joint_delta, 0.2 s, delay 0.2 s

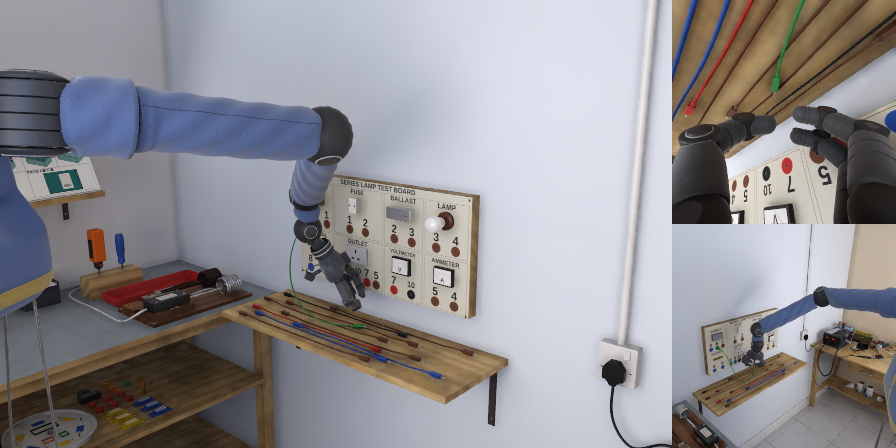R joints 82 41 -112 73 -62 -31 110, 936 -528 901, 31 -44 -84, 94 28 19, 17, tips 0 -21 158, 15 19 160, -15 19 160. Torso joints 887. Base. Camera -832 -1059 1577, 92 31 -24, 32 -95 -1

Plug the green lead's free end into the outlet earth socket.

R494493504489493500514499t500500500i500500500m500500500 B500500500
